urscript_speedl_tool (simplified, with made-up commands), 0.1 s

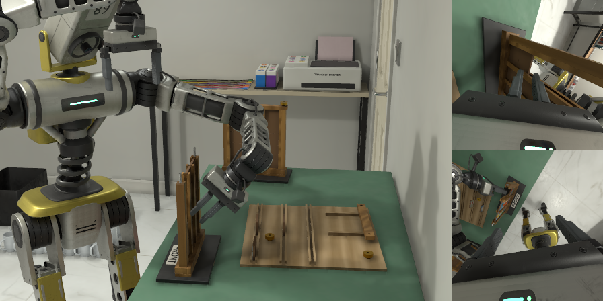R -216 273 1400, 0 100 0, -81 0 -58, 110. L -74 611 1414, -68 73 7, -72 -68 8, 20. Base. Camera 762, 0 30 95, 100 1 0

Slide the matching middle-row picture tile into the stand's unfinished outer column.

right: speedl(in_tool([0.000, 0.000, 0.000, 0.00, 0.00, 0.00]), a=5)
right: rq_move(0)
left: speedl(in_tool([-0.172, -0.154, -0.060, 0.60, 0.02, 0.01]), a=5)
left: rq_move(215)
set_base([0.000, 0.000, 0.00])
